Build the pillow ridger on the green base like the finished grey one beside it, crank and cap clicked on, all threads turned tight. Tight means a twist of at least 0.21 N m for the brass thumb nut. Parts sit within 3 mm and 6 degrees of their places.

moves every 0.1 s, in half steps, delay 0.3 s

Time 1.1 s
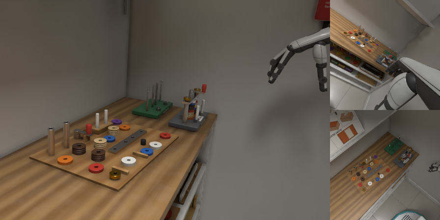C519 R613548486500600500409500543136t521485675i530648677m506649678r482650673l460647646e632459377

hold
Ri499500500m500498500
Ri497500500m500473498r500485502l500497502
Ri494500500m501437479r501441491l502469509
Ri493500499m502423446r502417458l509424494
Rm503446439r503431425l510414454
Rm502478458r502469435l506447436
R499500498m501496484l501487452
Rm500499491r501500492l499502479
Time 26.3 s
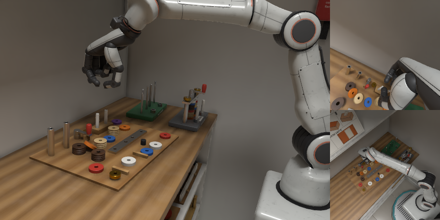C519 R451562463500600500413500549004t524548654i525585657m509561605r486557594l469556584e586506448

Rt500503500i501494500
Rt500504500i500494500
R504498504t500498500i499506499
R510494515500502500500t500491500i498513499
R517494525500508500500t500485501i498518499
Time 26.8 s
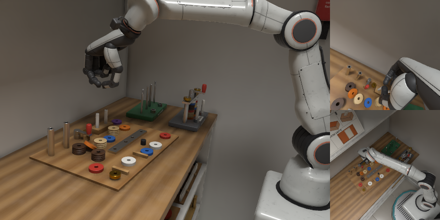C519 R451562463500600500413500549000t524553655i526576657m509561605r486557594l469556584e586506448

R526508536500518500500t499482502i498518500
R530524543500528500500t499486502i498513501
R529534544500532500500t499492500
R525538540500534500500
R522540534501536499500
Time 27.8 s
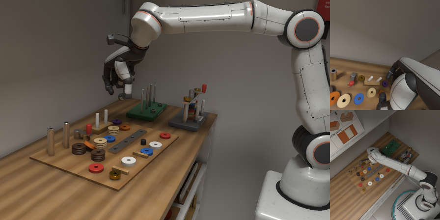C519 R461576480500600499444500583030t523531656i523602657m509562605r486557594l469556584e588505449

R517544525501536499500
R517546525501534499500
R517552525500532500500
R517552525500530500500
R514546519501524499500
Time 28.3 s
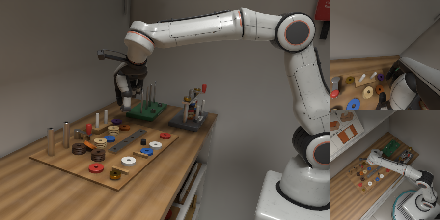C519 R465587486500600500471500596030t523531656i523602657m509562605r486557594l469556584e583507449

R511536512501516499500
R507524507
R505514503
R504506502
hold
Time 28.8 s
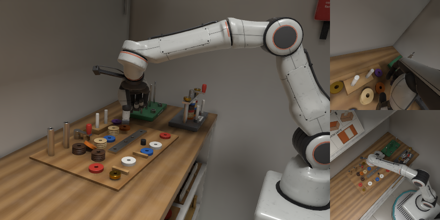C519 R468600491500600500493500600030t523531656i523602657m509562605r486557594l469556584e576511450

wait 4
R500508500
R497518500
R497526500
R500524500
R503520500
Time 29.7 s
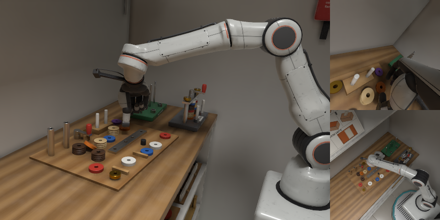C519 R468602491500600500493500600030t523531656i523602657m509562605r486557594l469556584e576511450

R503514500
hold
R503504500
Rt500501500
hold
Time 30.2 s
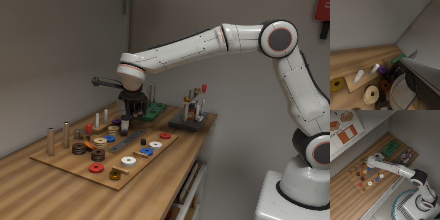C519 R467608491500600501493499600029t523531656i523601657m509562605r486557594l469556584e574512450

Rt501503499i501497500
Rt501505499i501495500
hold
Rt500505500i500495500
Rt500505500i500495500
Rt500501500i500500501
Rt500500499i500499499r500500499
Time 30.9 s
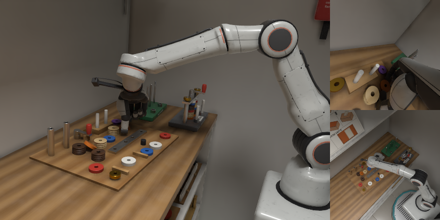C519 R467608492499600501493499600022t524536655i524597656m509562605r486557594l469556584e573513450

Rt501502498i501496498m500500496r500501496l501500497
R504500499t501505498i501494498r500500496l501501496
R504482502i501495499m500500495r500500496
R504464504499498499500i500496500m500500495r500500496l501501496
R505450509500488500500t500503500i500498500r500501496
R506448516500476500500t500502500m500500496r500501496l500501497
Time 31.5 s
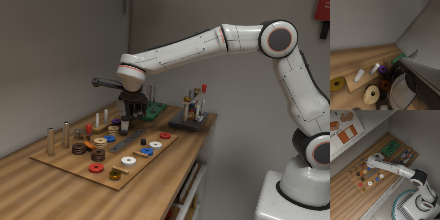C519 R467608491500600501493499600020t524537654i524595655m509562602r486558590l470556582e573513450

R509450522499470501500m500501496r500501497l500501497
R510452526499466501500t500503499r500501497
R511456528500464500500t500504499i500497499m500501497r500501497l500501498
R511460530500464500500i500496499m500501497l500501498
R511464530500462503500t501505498i501495498m500501497r499501497l500501498
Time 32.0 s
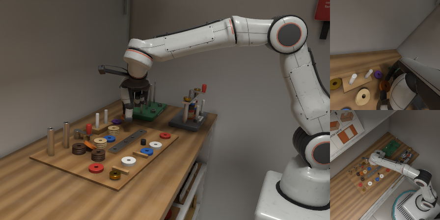C519 R468597494500600500477500597020t524537655i524595656m509562595r486558585l470558577e581508451

R512468529500464503500r499502498l500501498
R512470529500464500500m500500498r499502498
R512472532500464500500t500506499i501494499
R511474530500464503500r500501499
R511476530500464503500
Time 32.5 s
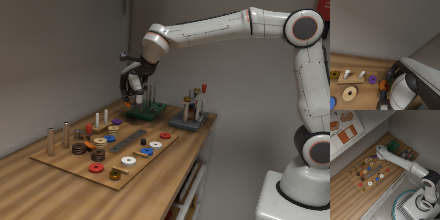C519 R471586503501600500442500581020t524538654i524595656m509564590r485560580l469560573e594503454

R512478532499464501500
R511478533499464501500
R512478535499464501500
R512482535499464501500
R514484533499466501500
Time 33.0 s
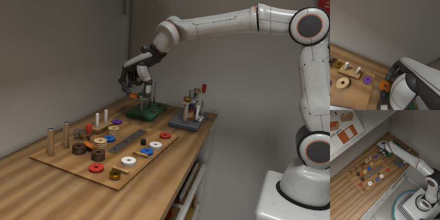C519 R473580511501600500419500559020t524538655i524594657m509564589r486561580l469560573e597502456

R514486533500464500500
R513486536500462500500
R512486538499464501500
R513488539499464501500
R515490541497464500500
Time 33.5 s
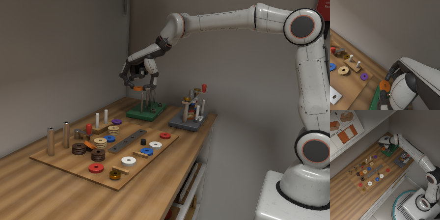C519 R476575521500600501403500524020t524538655i524594657m509564589r486561580l469560573e596504463

R514492543499464499500
R516494545500464500500
R517496549500466500500
R518500551499468499500
R516508545499474499500
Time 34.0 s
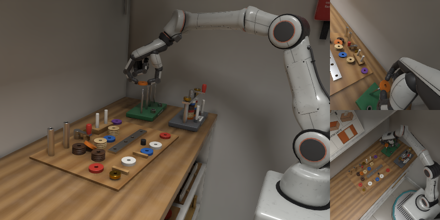C519 R479573532500600500400500492020t524538655i524594657m509564589r486561580l469560573e591508473

R513512536499484499500
R509512522499492499500
R505510509500498500500
R503506503t501505499i501495498
Rt501503499i500497498
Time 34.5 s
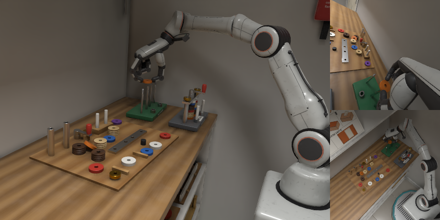C519 R482574544500600500406500467020t524538655i524594657m509564589r486561580l469560573e584517486

Rm500500502r500499502l501499501
Rm500499504r500499503l501498502
Rt500503499i500497499m500499504r500499503l501498503
Rm500499503
hold
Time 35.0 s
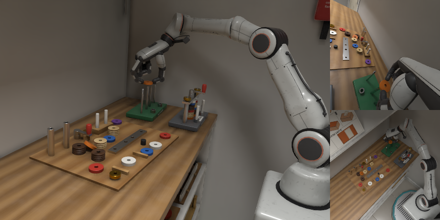C519 R483575546500600500406500466020t524537655i524595656m509564590r486561580l469560573e583518487

R500498497
hold
hold
Rm500500501r500500501l501500501
hold
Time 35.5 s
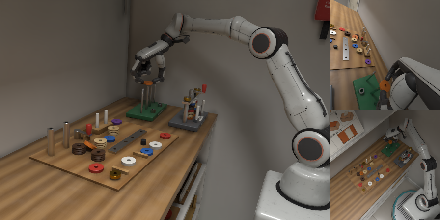C519 R483575545500600500406500466020t524537655i524595656m509562594r486560583l469558576e583518487

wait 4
R506502495
R508508491
R506510492
R503512497
R501518499
R501526499
R501542499
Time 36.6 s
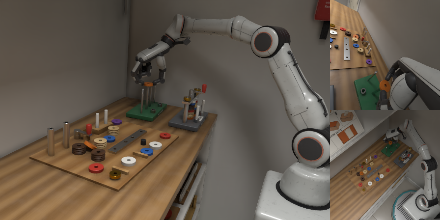C519 R483577544500600500406500466020t524537655i524595656m509562595r486560584l470558577e584517486

R501554499500500497500
R501562499503500492500
R500560497506500489500
R502562496505500490500
R502552496503500495500t500504499i501496499m500500499r500500499l500500499
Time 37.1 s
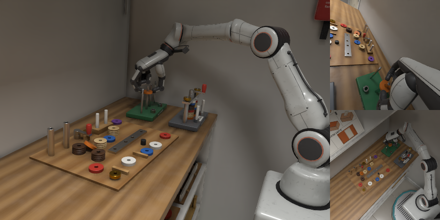C519 R483587544501600500406501466020t524537655i524595656m509562595r486560584l470558577e584517486

R503540497t500504499m500501498r500500498l500501498
R503524497501500499500m500501497r500501497l500501497
R503510497t501505498i501495498m500501497r500501497
Rt501505498r499501497l500501498
Rm500500498
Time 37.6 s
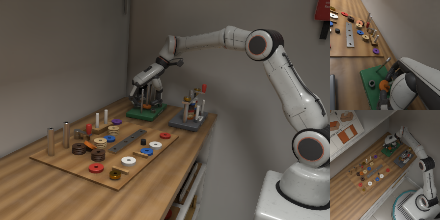C519 R483602545508600502406509466019t524538655i524594656m509563593r486559583l469558576e580520487

hold
Rt500504499i500496499
Rt500501500i500499500m500500501
R503500497t500499500i500501500
Ri500501500
R503498497t500498500i500502500
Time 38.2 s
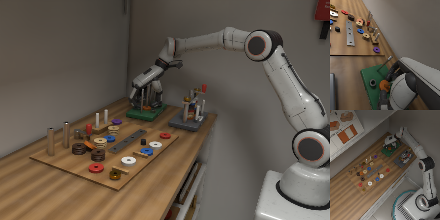C519 R484603545509600502406510466020t524538654i524594656m509564590r485561580l468559573e580520488

R503482497t500497500i500503500
R503460497t500496500i500503500
R501430499m500500499
R500408497t500499500
R502408496
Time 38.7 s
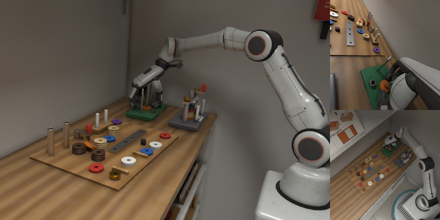C519 R484603545509600502406509466023t524536654i524597656m509564591r485561580l468559573e580520487

R500424494i500499500
R496446480500502500500i499500500m500498506r501499502l499500503
R487464458500506500500m500499508r501497509l500497507
R480478432501518501500m500500509r501497509l500498505
R474486413501530501500m500500508r500499503l502498507
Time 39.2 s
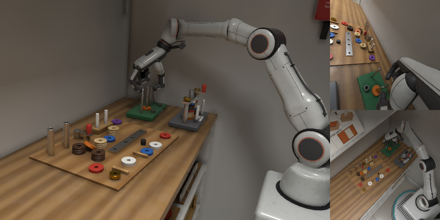C519 R483580544508600503406509466026t524534654i524598656m509564591r485560580l468559573e582518485

R474492411503534503500m500499506r500499504l502499505
R475498418503534503500m500499504l502498504
R478502424501536504500r499501504l501500502
R477502426501536504500m500500501r499500503l500500501
R481504431503534503500m500500501l500500501
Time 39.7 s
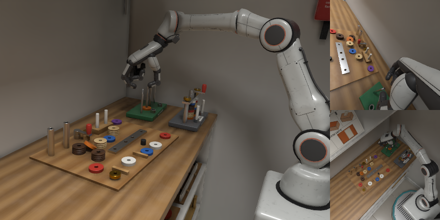C519 R478576526508600502401508486025t524534654i524599656m509562603r486557588l469556582e587510472

R480506432503534503500r500500502
R481506434501534504500
R481506434501536504500
R483506435501536504500
R481508434501536501500
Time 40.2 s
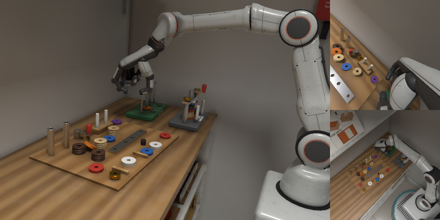C519 R471578506506600501402506520025t524534654i524599656m509562605r486557593l470555584e594504460

R480510435501536501500
R480512435500536503500
R480512432500534503500
R479514428501536501500
R479516428501536501500
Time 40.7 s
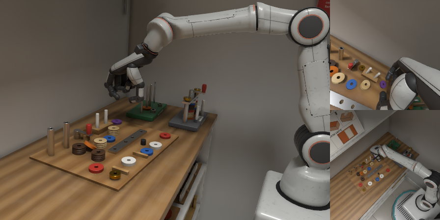C519 R465581488504600500415503552025t524534654i524599656m509562605r486557594l470555585e594503452

R478518424501534501500
R477522419501534501500
R477526419501530501500
R480526432500520500500
R487522452499512501500
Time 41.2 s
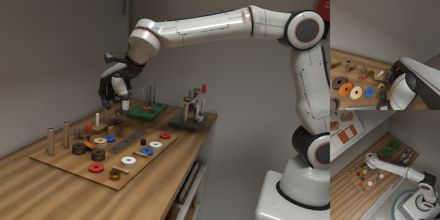C519 R458586465501600500439500580025t524534654i524599656m509562605r486557594l470555585e583507444

R493516474
R499508490
R500504497
hold
hold
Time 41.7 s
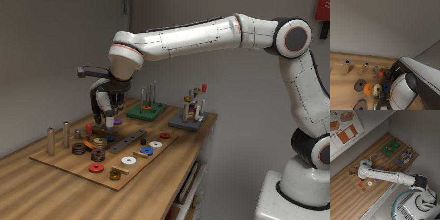C519 R454592452500600501452499588025t524534654i524599656m509562605r486557594l470555585e576511440

hold
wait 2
R504496502
hold
R503498503
hold
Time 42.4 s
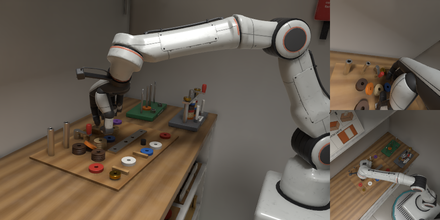C519 R454593451500600500451500587025t524534654i524599656m509562605r486557594l470555585e576511440

hold
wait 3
R503514500
R504532499
R504546499
R504548499500500500500
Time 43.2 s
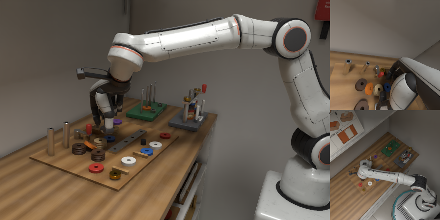C519 R454592452500600500451500587025t524534654i524599656m509562605r486557594l470555585e576511440

R503538500
R503524500
R503508500
hold
hold
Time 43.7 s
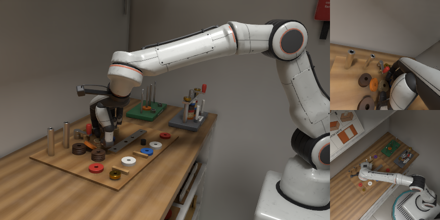C519 R454605451500600500451500587025t524534654i524599656m509562605r486557594l470555585e574513439

R501498501
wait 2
Rt501506500i501496500
hold
Ri500496500
Rt499498500i499500500
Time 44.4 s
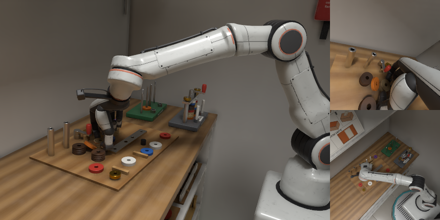C519 R454605451500600500451500587025t524534654i524599656m509562605r486557594l470555585e573513439

Rt499500499i500498499m500500499r500500499l500500499
Rt500503499i501496499m500500496r500500496l501501496
Rt501505498i501495498m500500495
Rm500500495r500500496l501501496
R503488503t500505499i500495499m500500495r500500496l501501496
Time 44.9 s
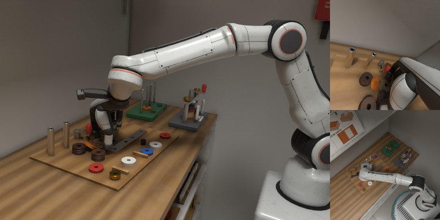C519 R454605451500600500451500587021t524537654i524596656m509562605r486557594l470555584e573513439

R505470506m500500496r500500496
R510450523500494500500t500505499i501495499m500500496r500501496l500501497
R517436549500484500500t501506499i501494498m500500496r500501496l500501497
R524434569500474500500m501500496r500501496l500501497
R528438580500466500500m501500496r500501496l500501497
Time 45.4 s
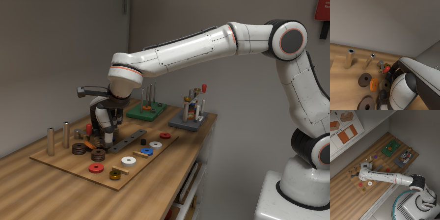C519 R454603452500600500451500587018t524538654i524594656m509562597r486557587l470557578e574512440

R528450580500464500500t500506498m500501496l500501497
R528456580499464501500r499502498
R527462575499464501500
R527466572500464500500
R527470572500462500500m500501499r500502499
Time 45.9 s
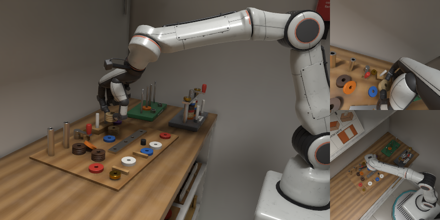C519 R460587470500600500430500572018t524539655i524594656m509562591r486558581l469559573e588505447

R525474571500464500500
R525474571500464500500
R524476569499464501500
R524478572500462503500
R525480574500462503500
